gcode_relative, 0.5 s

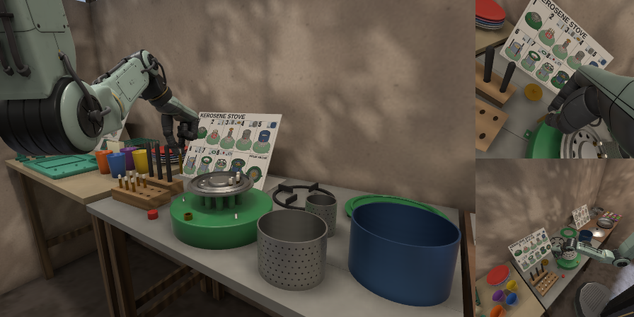R 477 316 187, 0 0 -100, 99 16 0, 0, tips 19 39 149, 23 62 150, 8 54 76, -14 51 68. Base. Camera 51 -386 357, 67 70 -25, 72 -69 -3

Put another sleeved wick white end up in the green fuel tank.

G91 G1 X42.1 Y-103.7 Z30.5 A0.0 B0.0 C0.0 S0.3
